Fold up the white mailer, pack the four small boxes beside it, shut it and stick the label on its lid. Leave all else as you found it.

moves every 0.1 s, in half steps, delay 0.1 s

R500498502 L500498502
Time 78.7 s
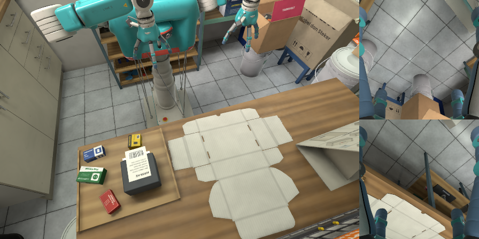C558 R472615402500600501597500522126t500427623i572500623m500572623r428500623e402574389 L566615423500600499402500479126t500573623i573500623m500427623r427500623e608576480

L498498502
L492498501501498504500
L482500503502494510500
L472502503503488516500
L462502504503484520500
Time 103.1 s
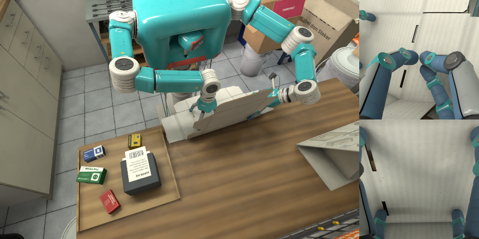C558 R527668360501600499589498454126t500428623i572500623m500574623r427500622e456602358 L582659371433567533542498591093t500510623i511500623m500403607r489500623e630622425

Rm500498501 L571508488491504497500
Ri497500501 L592492505489508496500m500499499
Rt500501501 L601472520483512493500m500496497
Rr501500501 L591464525476516492500
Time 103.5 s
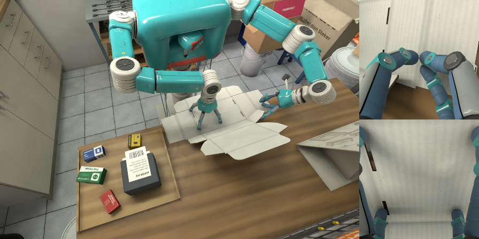C558 R527668360501600500589499454126t500427622i573500623m500573623r428500623e456602358 L597660370436570532546502589092t500510623i511500623m500405609r489500623e630621425

Rm500498501 L560476530466520491500m500496496e543470554
L528498536460524491500m500499499
R496512501m500497501 L510508537456524491500m500501500
L506512536456524491500
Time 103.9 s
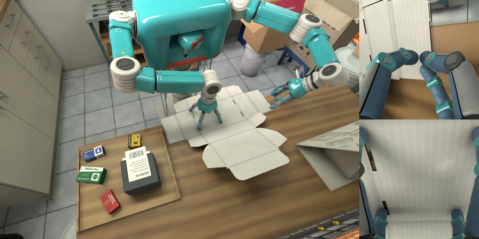C558 R527668360501600501588500453126t500427623i573500623m500573623r428500623e456602359 L608657378448583518562522576094t500510623i511500623m500402607r489500623e641615441

L506512536456524491500
L504512536456524491500m500497498
Ri497500501 L501516542459522495500
L493520552463518498500
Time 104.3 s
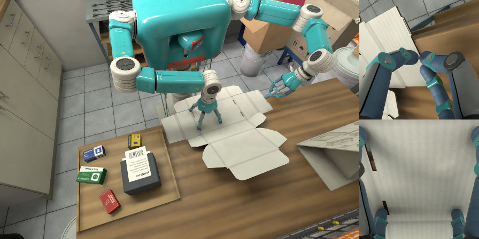C558 R527668360501600501588500453126t500427623i573500623m500573623r428500623e456602359 L609660384455589501574537556094t500510623i511500623m500403607r489500623e646613453

L475528569468512503500
Rr500500501 L461536584473506507500
Rt500502501 L454538591475504510500
Rm500497501 L455534585477502510500
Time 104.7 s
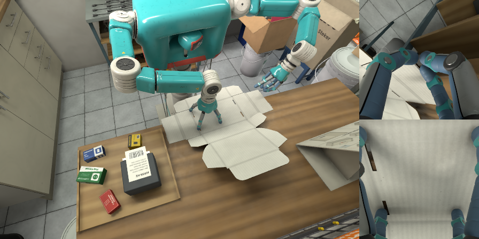C558 R527668360500600500588500453126t500427623i573500623m500573623r427500624e456602359 L602669402453586482577551539095t500510623i511500623m500401606r489500623e649607478

Rr501500500 L470520554487502506500
L489506518
Rt500501501r500500499 L498500498500500502500
Ri497500502 L500498498
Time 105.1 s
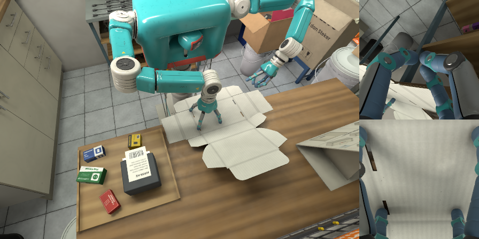C558 R527668360500600501588500453126t500427623i573500623m500573623r428500624e456602359 L598672408450584477576555535095t500510623i511500623m500401606r489500623e649604484

Rr500500499
hold
hold
L502500500
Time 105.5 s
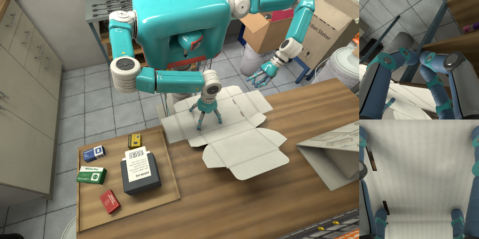C558 R527668360500600501588500453126t500427624i573500623m500573623r428500623e456602359 L598671408450584477576555535095t500510623i511500623m500401606r489500623e649604484

hold
L500500500
Rt500502500
Ri497500501r500500501
